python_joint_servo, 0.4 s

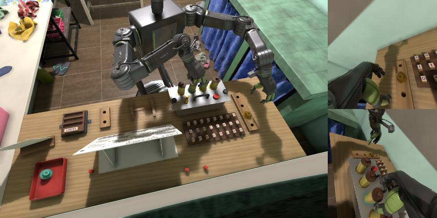R joints 101 26 -79 118 70 -89 72, 420 -5 1000, 0 -1 -100, 94 34 0, 55, tips 15 12 124, 24 82 125, 6 82 125, -10 40 66, -22 39 60. L joints 93 40 -85 73 -115 70 -135, 656 264 942, -1 0 -100, -99 -15 1, 56, tips 15 -11 124, 24 -82 125, 6 -82 125, -10 -40 66, -21 -40 60. Torso joints 328. Base. Camera 774 -417 1645, -40 25 -88, 52 86 1
right.servo_j([1.757, 0.456, -1.372, 2.068, 1.230, -1.554, 1.258])
right.gripper.move(0.055)
right.move_thumb(0.015, 0.012, 0.124)
right.move_index(0.024, 0.082, 0.125)
right.move_middle(0.006, 0.082, 0.125)
right.move_ring(-0.010, 0.040, 0.066)
right.move_little(-0.022, 0.039, 0.060)
left.servo_j([1.628, 0.695, -1.487, 1.277, -2.000, 1.224, -2.360])
left.gripper.move(0.056)
left.move_thumb(0.015, -0.011, 0.124)
left.move_index(0.024, -0.082, 0.125)
left.move_middle(0.006, -0.082, 0.125)
left.move_ring(-0.010, -0.040, 0.066)
left.move_little(-0.021, -0.040, 0.060)
torso.move(0.328)
base.move(0.000, 0.000, 0.000)

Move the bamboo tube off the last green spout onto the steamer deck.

right.servo_j([1.692, 0.463, -1.420, 2.108, 1.140, -1.526, 1.295])
right.move_little(-0.021, 0.039, 0.059)
left.servo_j([1.628, 0.696, -1.487, 1.278, -2.000, 1.224, -2.359])
left.move_middle(0.006, -0.083, 0.125)
